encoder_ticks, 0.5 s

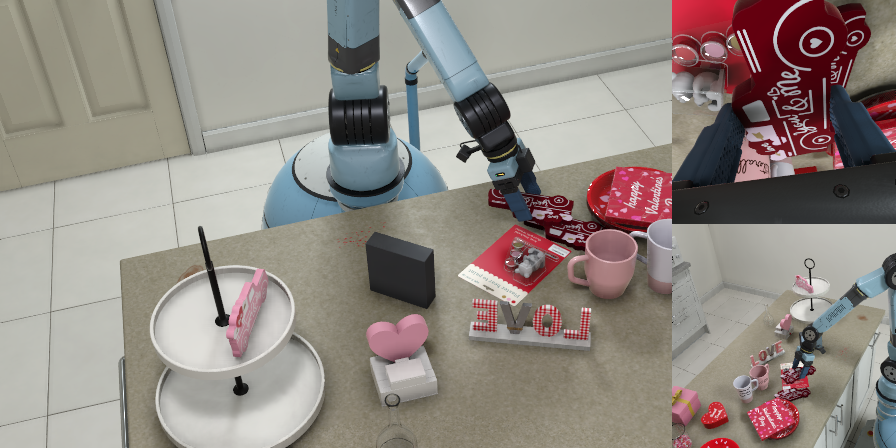R joints 15 3 40 133 25 26 -53, 581 244 98, 22 35 -91, -84 55 1, 68. Camera 1947 -305 1321, -76 9 -65, 20 97 -10
2220,2085,2507,3557,2331,2347,1450,68

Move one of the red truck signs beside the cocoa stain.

2299,1995,2415,3520,2359,2469,1435,58
